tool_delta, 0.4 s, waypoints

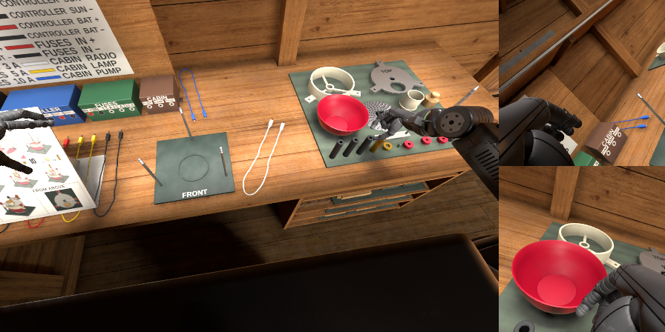R 372 503 408, -40 92 3, 7 0 100, 19, tips 13 16 104, 13 59 105, 5 37 62, -8 33 56, -18 32 50. L -411 343 243, 16 91 39, -33 42 -84, 81, tips 13 10 103, 18 -89 104, 3 -90 105, -11 -90 102, -24 -88 86. Base. Camera 1444, 0 87 50, 100 0 0

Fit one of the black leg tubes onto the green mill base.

R484499535501501499502t499499500i500503500m500500500r500500500l500500500 L500500500 B500500500
